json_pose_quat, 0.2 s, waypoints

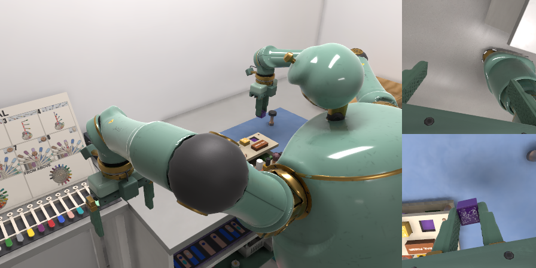R 549 -276 139, 1 0 -100, 9 -100 0, 26. L 328 437 217, 0 0 -100, 0 -100 0, 110. Base. Camera -184 672 745, 64 -56 -52, -66 -75 0
{"right": {"position": [0.549, -0.276, 0.139], "rotation": [0.001, 0.999, 0.047, 0.003], "gripper": 0.026}, "left": {"position": [0.328, 0.437, 0.217], "rotation": [0.000, -1.000, 0.000, 0.002], "gripper": 0.110}, "base": [0.000, 0.000, 0.000]}

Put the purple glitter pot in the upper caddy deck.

{"right": {"position": [0.522, -0.228, 0.139], "rotation": [-0.001, 1.000, 0.008, -0.001], "gripper": 0.000}, "left": {"rotation": [0.000, -1.000, 0.000, 0.001]}}
